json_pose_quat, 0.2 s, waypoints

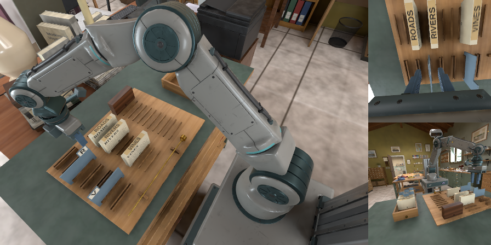R 628 158 157, 0 -1 -100, -100 1 0, 36. Base. Camera 156 260 697, 32 -50 -81, -86 -52 -2
{"arm": {"position": [0.628, 0.158, 0.157], "rotation": [0.003, 0.704, -0.710, 0.001], "gripper": 0.036}, "base": [0.000, 0.000, 0.000]}

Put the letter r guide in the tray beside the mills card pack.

{"arm": {"position": [0.632, 0.178, 0.157], "rotation": [0.001, 0.704, -0.710, 0.002]}}
